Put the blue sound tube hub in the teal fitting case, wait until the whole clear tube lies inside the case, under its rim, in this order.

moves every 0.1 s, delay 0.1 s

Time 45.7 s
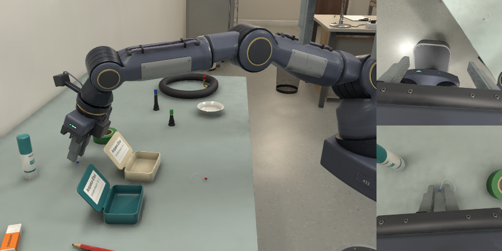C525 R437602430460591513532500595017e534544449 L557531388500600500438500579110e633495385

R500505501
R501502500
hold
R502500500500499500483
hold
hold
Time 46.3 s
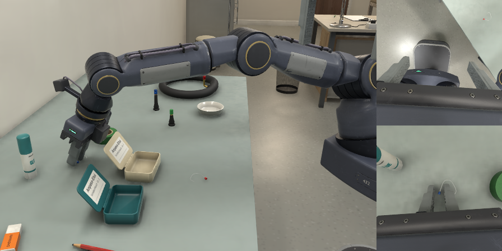C525 R436605431460591513532500595017e534545449 L557531388500600500438500579110e633495385

hold
R501500499500500500500
hold
hold
hold
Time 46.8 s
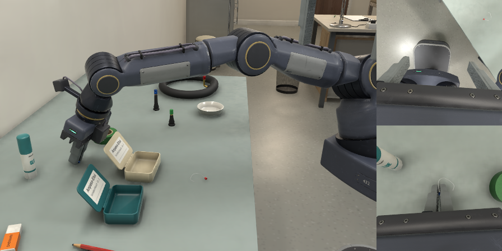C525 R436605431460591513532500595004e534546449 L557531388500600500438500579110e632495385

R502490499
R502479499
R505466498
R510461496500501500500
R515458488500501499500
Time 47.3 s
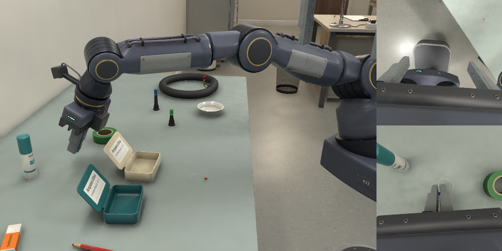C525 R437595430460591513532500595004e534544449 L557531388500600500438500579110e633495385

R520462479
R525473469500501499500
R528484464
R530492462
R533497461500500499500
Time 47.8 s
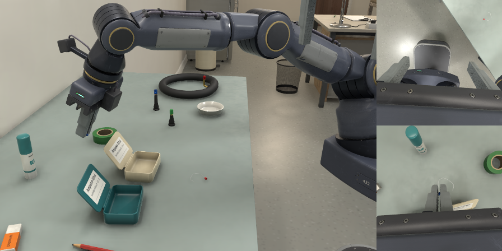C525 R450580413461591514533500594004e543532441 L557531388500600500438500579110e633495385

R533502462499501499500
R533506461499501499500
R531510463
R530515464500500499500
R524519472500501499500
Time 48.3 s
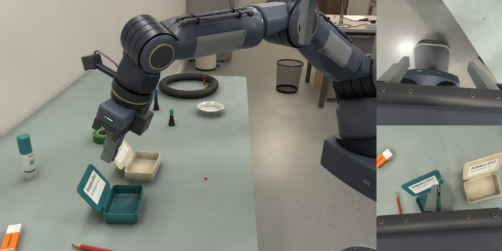C525 R465584394463592513534500594004e550527434 L557531388500600500438500579110e633495385

R517522482
R509519491499500499500
R504512497
R502506500
hold
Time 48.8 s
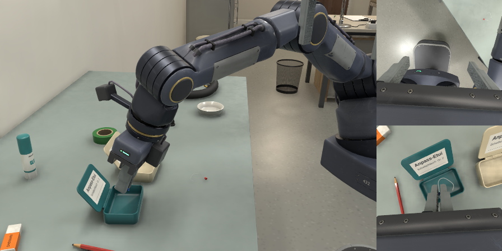C525 R471593387464593513535500594004e553529429 L557531388500600500438500579110e633495385

R501499500
hold
R501500501
R501503501
R501507501
R502511501
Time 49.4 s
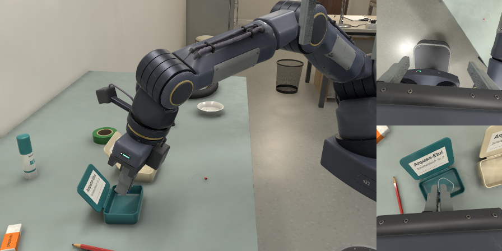C525 R471595387464593513535500594004e553529428 L557531388500600500438500579110e633495385

R501513501
R501511501
R501510500
R501506500
R501504500
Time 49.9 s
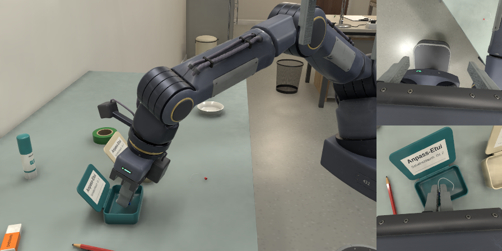C525 R471601387464593513535500594004e552530428 L557531388500600500438500579110e633495385

hold
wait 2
R501499500500500500514
R501499501500500500508
hold
hold
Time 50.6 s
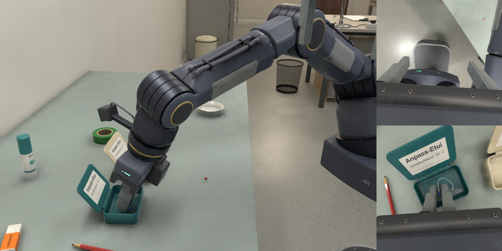C525 R471602387465593513535500594016e552531428 L557531388500600500438500579110e633495385

R502496500
R502490500
R502482500
R502475501
R504470502500500501507
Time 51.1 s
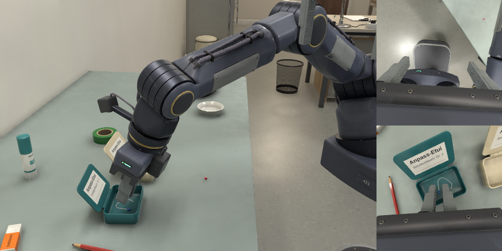C525 R472597387464593513535500594012e553529428 L557531388500600500438500579110e633495385

R507465504
R512463507500501500520
R516465510
R517470511500500500518
R515479509
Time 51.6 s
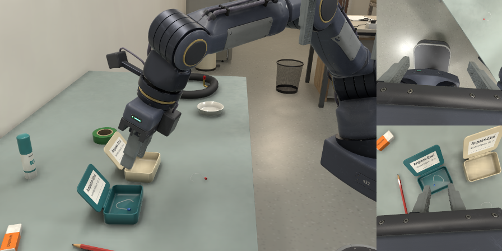C525 R477579390464592513535501594039e557519432 L557531388500600500438500579110e633495385

R509489506
R504495503
hold
R501499500
hold
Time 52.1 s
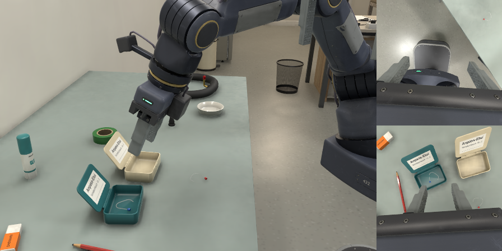C525 R480575393464592513535501594045e561513436 L557531388500600500438500579110e632495385

hold
hold
hold
hold
hold
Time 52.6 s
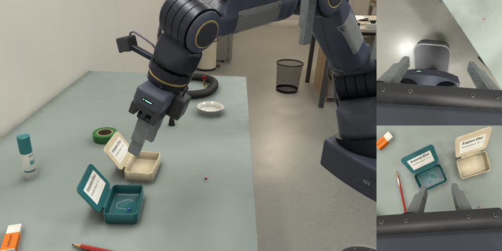C525 R480575392464592513535501594045e561513435 L557531388500600500438500579110e633495385

hold
hold
hold
hold
hold
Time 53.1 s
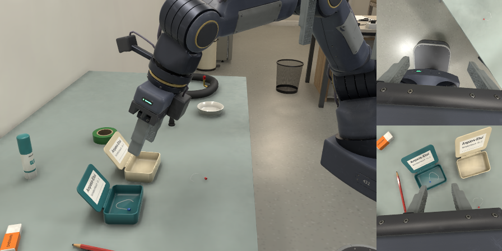C525 R480575392464592513535501594045e561513435 L557531388500600500438500579110e633495385

hold
hold
hold
hold
hold
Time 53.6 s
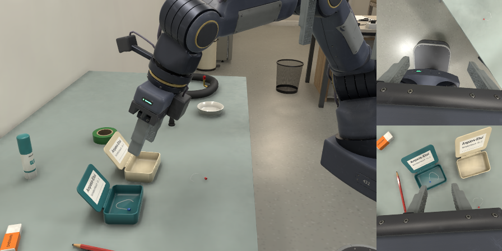C525 R480575392464592513535501594045e561513435 L557531388500600500438500579110e633495385

done
